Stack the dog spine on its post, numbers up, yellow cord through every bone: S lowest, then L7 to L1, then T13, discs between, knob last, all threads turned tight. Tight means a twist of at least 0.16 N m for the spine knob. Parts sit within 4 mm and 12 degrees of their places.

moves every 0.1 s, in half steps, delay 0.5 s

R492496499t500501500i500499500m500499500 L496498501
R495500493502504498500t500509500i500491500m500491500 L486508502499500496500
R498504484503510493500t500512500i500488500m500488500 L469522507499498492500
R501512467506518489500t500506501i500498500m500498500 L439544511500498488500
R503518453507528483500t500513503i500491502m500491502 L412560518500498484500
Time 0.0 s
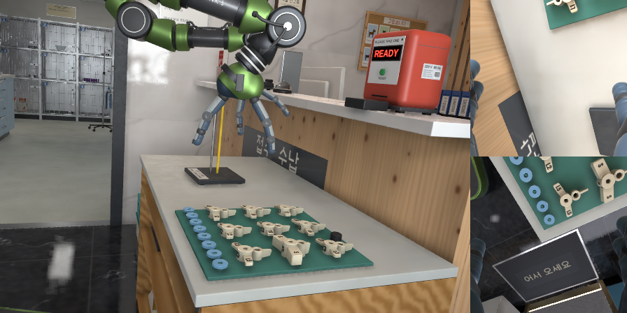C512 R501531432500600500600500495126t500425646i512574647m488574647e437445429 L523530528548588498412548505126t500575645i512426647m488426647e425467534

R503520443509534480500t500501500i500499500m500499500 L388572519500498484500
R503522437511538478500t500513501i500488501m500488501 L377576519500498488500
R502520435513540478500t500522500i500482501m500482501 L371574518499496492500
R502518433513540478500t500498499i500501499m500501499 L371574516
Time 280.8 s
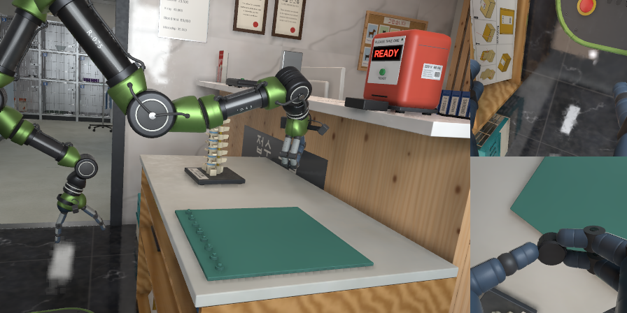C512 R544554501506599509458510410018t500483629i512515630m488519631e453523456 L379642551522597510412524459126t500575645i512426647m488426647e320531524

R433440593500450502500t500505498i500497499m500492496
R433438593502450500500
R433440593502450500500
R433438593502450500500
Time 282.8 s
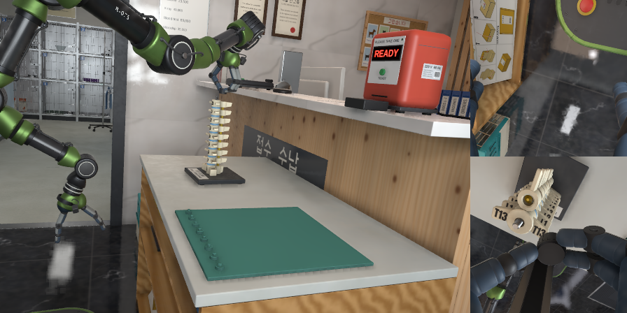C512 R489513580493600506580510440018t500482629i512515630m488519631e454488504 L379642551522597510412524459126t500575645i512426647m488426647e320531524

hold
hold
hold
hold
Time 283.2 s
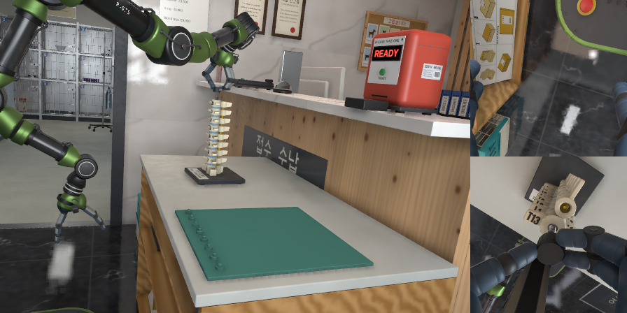C512 R484512587492599506584510447019t500481630i512515630m488519631e453483508 L379642551522597510412524459126t500575645i512426647m488426647e320531524

hold
R499498494
R499498492
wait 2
R499498496
hold
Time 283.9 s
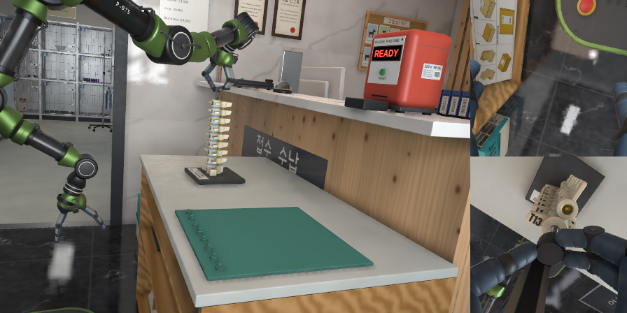C512 R484512587492599506584510447019t500481630i512515630m488519631e453483508 L379642551522597510412524458126t500575645i512426647m488426647e320531524

hold
R500500498
R500504500
R502508502
R503510504
R502510502
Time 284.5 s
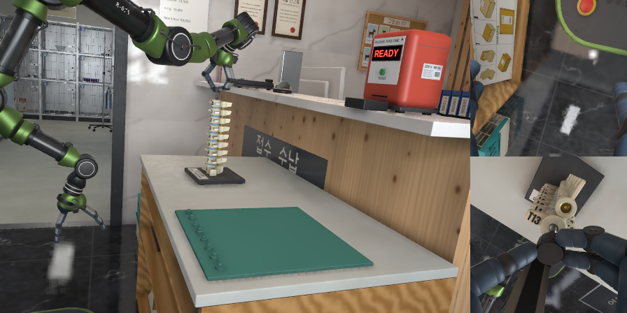C512 R484512586492599506584510447019t500481630i512515630m488519631e453483508 L379642551522597510412524459126t500575645i512426647m488426647e320531524

R502512502
R500512500
R500514498t500506497i500498499
R499514496
R499514496
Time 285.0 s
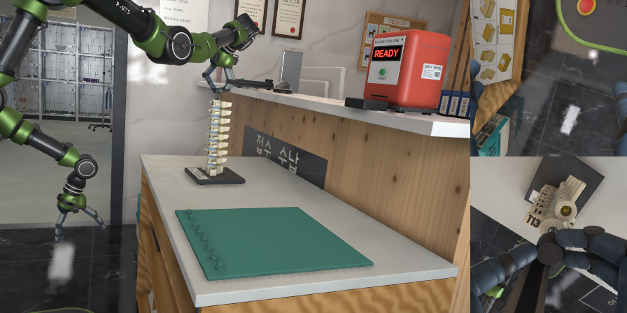C512 R485514587492599506584510447019t500481630i512515630m488519631e453483508 L379642551522597510412524459126t500575645i512426647m488426647e320531524

R499510496
hold
R500502498
Rm500491495
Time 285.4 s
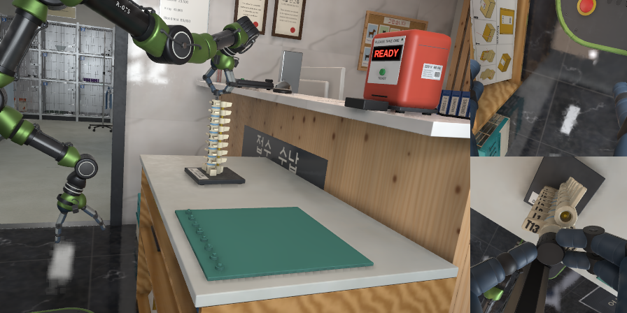C512 R485516588492599506584510447019t500481630i512515630m488519631e453483508 L379642551522597510412524459126t500575645i512426647m488426647e320531524

Rt500507497i500497499
Rt500508496m500490495
Rt500506497m500493496
Rt500502499i500499500m500497499
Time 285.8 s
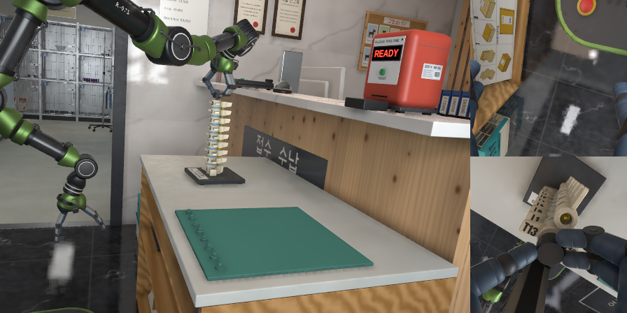C512 R485518588492599506584510447018t500482630i512515630m488519630e453483508 L379642551522597510412524458126t500575645i512426647m488426647e320531524

Rt500499500i500501500m500501500
Rt500498500i500503500m500502500
Rt500497500i500504500m500504500
Ri500504500m500503500
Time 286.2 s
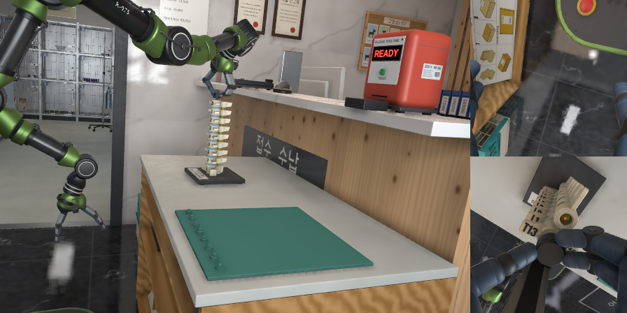C512 R485518588492599506584510447018t500481630i512515630m488519630e453483508 L379642551522597510412524459126t500575645i512426647m488426647e320531524

Rm500501500
Rm500499500
hold
R495498497497496496500
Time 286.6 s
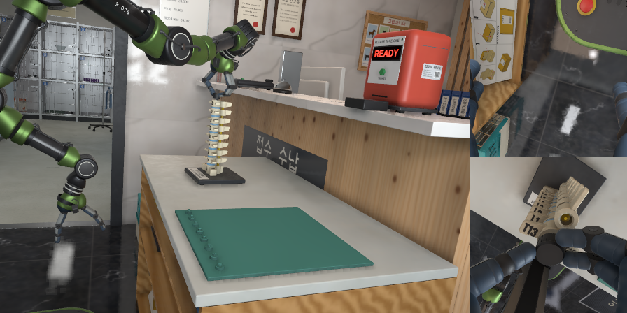C512 R485518588492599506584510447020t500480630i512515630m488519630e453483508 L379642551522597510412524458126t500575645i512426647m488426647e320531524

R495498495493494491500i500502500
R495500495490490489500
R495500495490490487500
hold
R495500497495496493500t500505499i500496500m500496500
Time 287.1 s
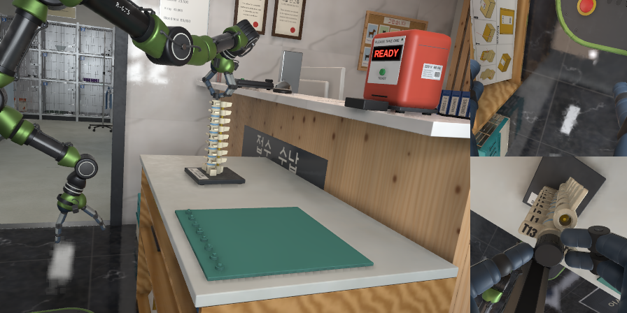C512 R485518588492599506584510447026t500477630i512519630m488521630e453483508 L379642551522597510412524459126t500575645i512426647m488426647e320531524

R497500496497502496500
R497498496500512498500t500502499i500499500m500499500
R499498496500550498500t500507496i500496498m500495498
R499498496500592498500t500512493i500492496m500491496
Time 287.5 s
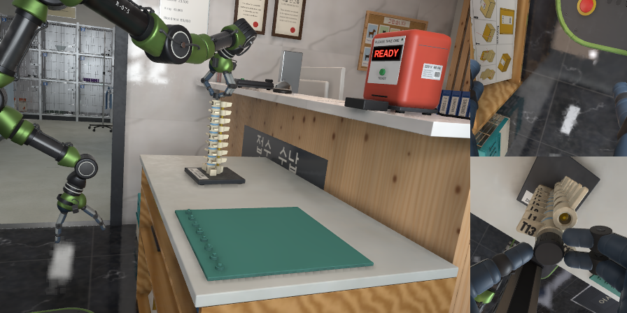C512 R485518587497600502587504450026t500477630i512521630m488521630e452482509 L379642551522597510412524459126t500575645i512426647m488426647e320531524

R499498496500624500500t500514492i500490495m500489495
R497498496502638500500i500490495
R497498496502642500500i500490496
R497496496504634499500t500509495i500493497m500493497
